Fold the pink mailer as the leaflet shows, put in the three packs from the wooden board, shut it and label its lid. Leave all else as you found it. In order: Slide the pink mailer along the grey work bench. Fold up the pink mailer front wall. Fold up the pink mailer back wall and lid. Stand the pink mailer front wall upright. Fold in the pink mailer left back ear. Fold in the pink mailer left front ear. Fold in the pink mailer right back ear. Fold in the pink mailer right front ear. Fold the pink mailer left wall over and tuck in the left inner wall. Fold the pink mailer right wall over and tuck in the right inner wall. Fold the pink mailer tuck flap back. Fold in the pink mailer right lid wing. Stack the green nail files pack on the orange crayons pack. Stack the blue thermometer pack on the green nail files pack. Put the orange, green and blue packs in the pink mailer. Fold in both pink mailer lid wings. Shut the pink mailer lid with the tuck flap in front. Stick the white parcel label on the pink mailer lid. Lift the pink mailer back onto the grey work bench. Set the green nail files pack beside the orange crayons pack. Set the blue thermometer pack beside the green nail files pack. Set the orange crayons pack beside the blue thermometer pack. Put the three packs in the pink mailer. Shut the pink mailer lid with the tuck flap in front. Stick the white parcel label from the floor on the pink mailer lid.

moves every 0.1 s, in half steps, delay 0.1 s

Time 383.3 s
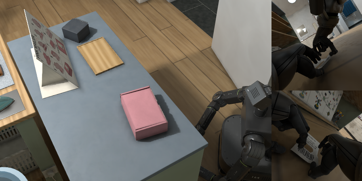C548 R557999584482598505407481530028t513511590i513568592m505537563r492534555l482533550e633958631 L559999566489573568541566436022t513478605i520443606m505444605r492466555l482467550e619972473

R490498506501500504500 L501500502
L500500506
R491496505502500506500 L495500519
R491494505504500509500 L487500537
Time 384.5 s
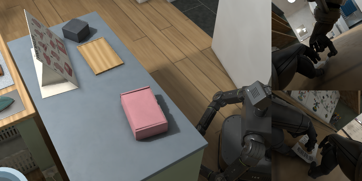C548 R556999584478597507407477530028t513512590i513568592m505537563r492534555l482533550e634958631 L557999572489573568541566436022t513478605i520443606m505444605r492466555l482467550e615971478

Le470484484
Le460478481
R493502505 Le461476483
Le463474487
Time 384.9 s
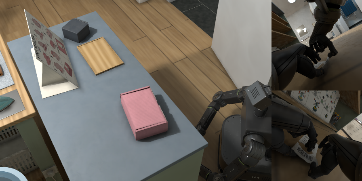C548 R556999584478597507407477530028t513511590i513568592m505537563r492534555l482533550e634958631 L557999572489573568541566437022t513478605i520443606m505444605r492466555l482467550e610968476

Le461474489
Le462474491
Rt499502499 Le463474493
Le462472496
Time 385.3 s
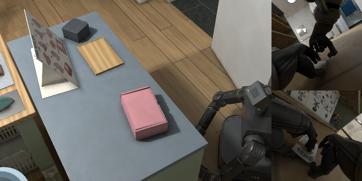C548 R556999584478597507407477530028t513511590i513568592m505537563r492534555l482533550e634958631 L557999572489573568541566436022t513478605i520443606m505444605r492466555l482467550e604964474

Le461470500
Le460468503
L499498503500498500500
L498500507500494500500
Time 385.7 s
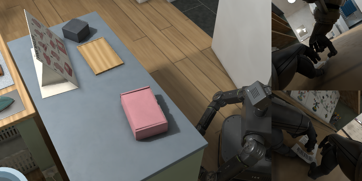C548 R556999584478597507407477530029t513510590i513568592m505537563r492534555l482533550e634958631 L557999572489573568541566437022t513478605i520443606m505444605r492466555l482467550e598959474

L500498511500488500500
L501498513500486500500
L502498512500484500500
L502498512500482500500
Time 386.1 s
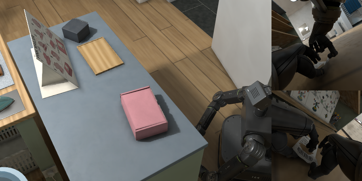C548 R556999584478597507407477530029t513511590i513568592m505537563r492534555l482533550e634958631 L556999574484573567545566440022t513478605i520443606m505444605r492466555l482467550e602963475

R497502503 L502498512499482503500
R501502502 L502498510499484503500
R507502502t500502499 L501500508499490503500t501498500
R512500504 L500500506499494503500
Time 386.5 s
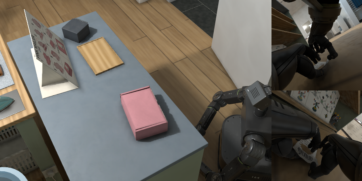C548 R556999584477597507408476530028t513512590i513568592m505537563r492534555l482533550e634958631 L557999576478573564550565443024t511480605i520443606m505444605r492466555l482467550e610968476

R520494512 L500500506499496503500t502497500
R528490521t500499500 L501498508500496504500
R533484534t500498501 L502498510498496505500t503496500
R536480544 L501498513498494505500e517512515
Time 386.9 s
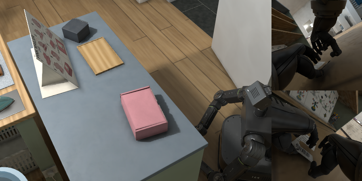C548 R561999587477597507408476530027t513512590i513568592m505537563r492534555l482533550e637958635 L557999576475574563550566443024t511480605i520443606m505444605r492466555l482467550e613970477

R533478552 L501500513498496505500
R530476555e531470552 L501500513498496505500t504494499
R521482543e522474539 Lt505493499
R512488525
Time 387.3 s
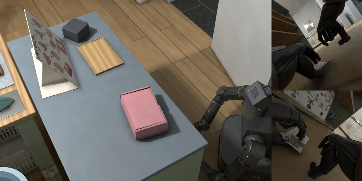C548 R566999596477597507408476530028t513511591i513568592m505537563r492534555l482533550e643953643 L556999577472574561550566443025t510481605i520443606m505444605r492466555l482467550e615971478

R504496511 Lt506492499
hold
Lt506492499
Lt506492499
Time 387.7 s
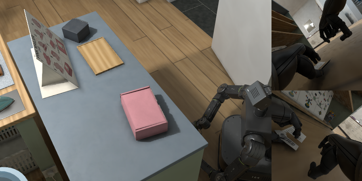C548 R566999597477597507408476530029t513511591i513568592m505537563r492534555l482533550e643953645 L556999577471574561549566443023t511479604i520443606m505444605r492466555l482467550e615971479

Lt503498500i500505500m500504500
Lt501500500i500506500m500505500
L501496504i500506500m500506500
Lt501500500i500506500m500506500
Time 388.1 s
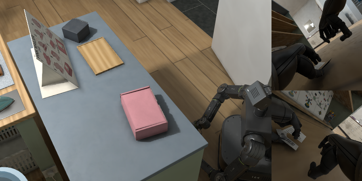C548 R566999597477597507408476530029t513511591i513568592m505537563r492534555l482533550e643953645 L556999578471574561549566443020t512480605i520448606m505448606r492466555l482467550e615971479

Li500506500m500506500
L500498500i500506500m500506500
Li500506500m500506500
Lt502495499i500502499m500501499l500500499
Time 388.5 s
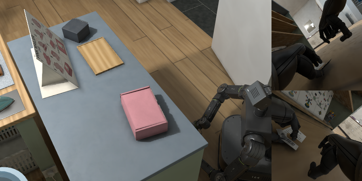C548 R566999597477597507408476530029t513511591i513568592m505537563r492534555l482533550e643953645 L557999578471574561549566444013t511481605i520455606m505456606r492466555l482467550e615971479

Lt502490498i499503498m500501498r500500498l500500498
Ll501500498
Lt502489498i499502499m500503499r500500498l501500498
Lr500500498l501500498
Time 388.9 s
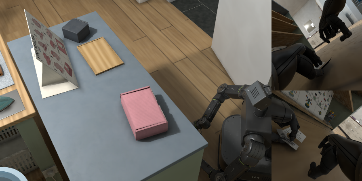C548 R566999597477597507408476530029t513511591i513568592m505537563r492534555l482533550e643953645 L557999578471574561549566443009t512479604i519458604m505457604r492466553l482467548e615971479

Lr500500498l500500498
Lr500500498l500500498
Lr500500498l500500498
Lr500500498
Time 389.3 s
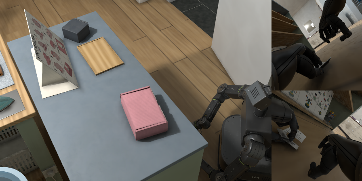C548 R566999597477597507408476530029t513511591i513568592m505537563r492534555l482533550e643953645 L557999578471574561549566443005t512476604i519459604m505459604r492466551l482467546e615971479

Lr499499498l500499499
Lt501493499l500499499
hold
Lr500499499l500499499
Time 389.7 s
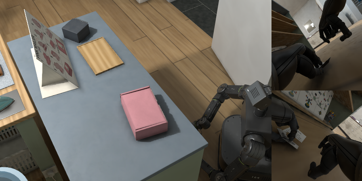C548 R566999597477597507408476530029t513511591i513568592m505537563r492534555l482533550e643953645 L557999578471574561549566443004t512476604i519459604m505459604r491466549l482466544e615971479

hold
hold
hold
hold
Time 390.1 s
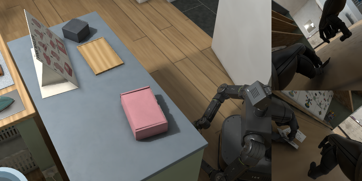C548 R566999597477597507408476530029t513511591i513568592m505537563r492534555l482533550e643953645 L557999578471574561549566443004t512476604i519459604m505459604r492465548l482465544e615971479

hold
hold
hold
hold
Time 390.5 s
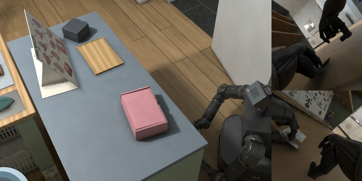C548 R566999597477597507408476530029t513511591i513568592m505537563r492534555l482533550e643953645 L557999578471574561549566443004t512476604i519459604m505459604r492465548l482465544e615971479

hold
Lt501492498i500502500m500501500
hold
Lm500501500
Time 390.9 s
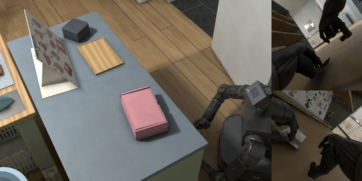C548 R566999597477597507408476530029t513511591i513568592m505537563r492534555l482533550e643953645 L557999578471574561549566443002t512475604i519460604m505460604r492465548l482465544e615971479

Lm500501500
hold
hold
Li500501500
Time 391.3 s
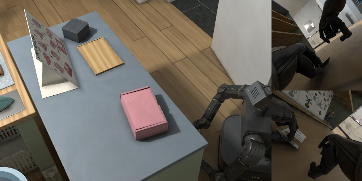C548 R566999597477597507408476530029t513511591i513568592m505537563r492534555l482533550e643953645 L557999578471574561549566443001t512475604i519461604m505461604r492465548l482465544e615971479

L500496500
L500494500
Lt501492499m500501500
hold
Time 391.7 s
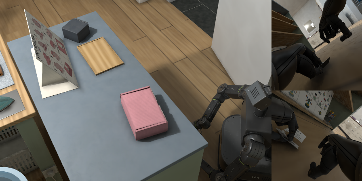C548 R566999597477597507408476530029t513511591i513568592m505537563r492534555l482533550e643953645 L557999578471574561549566443001t512475604i519461604m505461604r492465548l482465544e615971479

hold
L500496500
hold
hold
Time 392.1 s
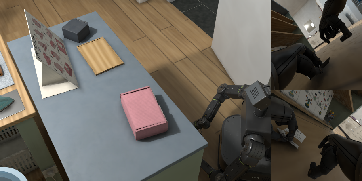C548 R566999597477597507408476530029t513511591i513568592m505537563r492534555l482533550e643953645 L557999577471574561549566443000t512475605i519461604m505462604r492465548l482465544e616971479

hold
Lt502492498
hold
hold
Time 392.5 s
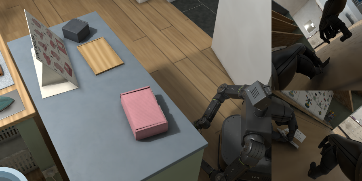C548 R566999597477597507408476530029t513511591i513568592m505537563r492534555l482533550e643953645 L557999577471574561549566444000t512475605i519461604m505462604r492465548l482465544e616971479

Lt502489497i500502499m500501499
Lt502485495i499504498m499503498e485492495
Lr500499499
Lt503484495i498505498m500504499l500500499e469482491
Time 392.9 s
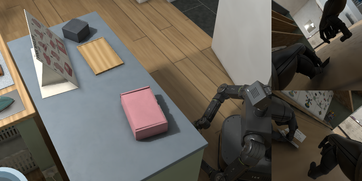C548 R566999597477597507408476530029t513511591i513568592m505537563r492534555l482533550e643953645 L557999577471574561550566444000t512473604i519462604m504464602r492465548l482465544e614971478

Li498506498e462478491
Le455472490
hold
Lt502484495
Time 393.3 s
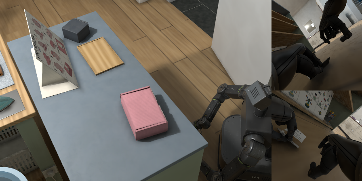C548 R566999597477597507408476530029t513511591i513568592m505537563r492534555l482533550e643953645 L557999577471574561549566444000t512474604i518462604m505465603r492464547l482465543e608967477

L498496501498502501500
L498496501497502499500
L496494501495502498500
L494492502494500496500
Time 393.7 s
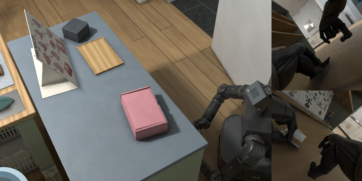C548 R566999597477597507408476530029t513511591i513568592m505537563r492534555l482533550e643953645 L557999578472575560549565442000t512474604i518462604m505465603r492464547l482465543e608967477

L494492502492500495500e514510503
L494490502492502495500e508506503
L495488504e491494499
L495488504497502497500i499504498m500500499e474482495
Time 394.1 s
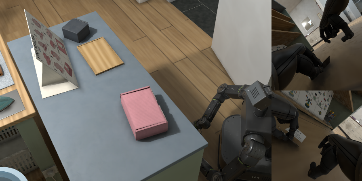C548 R566999597477597507408476530029t513511591i513568592m505537563r492534555l482533550e643953645 L556999578475578557551561439000t512474605i518462604m505466602r492464547l482465543e609968477

L496488501497502497500e462474491
L496488501495500498500e458470493
L498494501495500498500
Lt500484494
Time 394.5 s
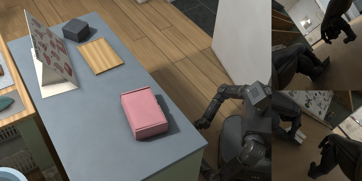C548 R566999597477597507408476530029t513511591i513568592m505537563r492534555l482533550e643952644 L555999578476580555552559438000t513472604i518463604m505466602r492464547l482465543e603964476

Lt500486495
Lt500491497i500501500
hold
hold
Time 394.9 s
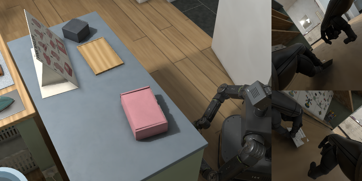C548 R566999597477597507408476530029t513511591i513568592m505537563r492534555l482533550e643952644 L555999578476580555552558437000t512472604i519463604m505464603r492464547l482465543e602963476

L499496498
L499490498
L498486501
L499482503
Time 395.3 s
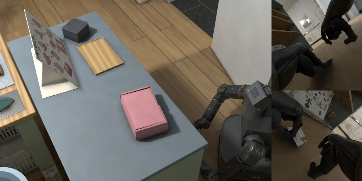C548 R566999597477597507408476530029t513511591i513568592m505537563r492534555l482533550e643952645 L555999578476580555552558438000t512472604i519462604m505464603r492464547l482465543e602963475

L499480503
L497476503
L495474504m499504498
L496470506
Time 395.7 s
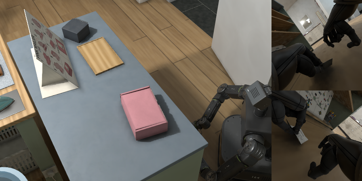C548 R566999597477597507408476530029t513511591i513568592m505537563r492534555l482533550e643952645 L555999579476580555552558438000t512472604i519462604m505464603r492464547l482465543e598959474

L496468506
L496466506
L497462503
L497460503
